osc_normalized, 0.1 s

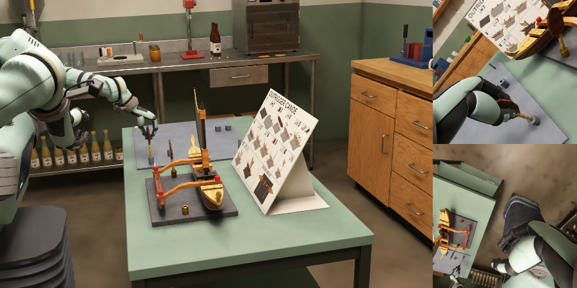R 339 -385 382, 34 93 -15, -28 -5 -96, 20, tips 13 23 105, 20 56 106, 5 56 105. L 484 369 115, 0 1 -100, -100 -1 0, 1, tips 13 -33 104, 20 -48 105, 6 -45 106. Base. Camera 429 -1277 626, 17 93 -32, 98 -19 -5

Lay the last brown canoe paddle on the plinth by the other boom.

[0.000, 0.000, 0.000, 0.000, 0.000, 0.000, 0.51, 0.000, 0.000, 0.000, 0.000, 0.000, 0.000, 0.000, 0.000, 0.000, 0.000, 0.000, 0.038, 0.000, 0.000, 0.000, 1.00, 0.000, 0.000, 0.000, 0.000, 0.000, 0.000, 0.000, 0.000, 0.000, 0.000, 0.000, 0.000]
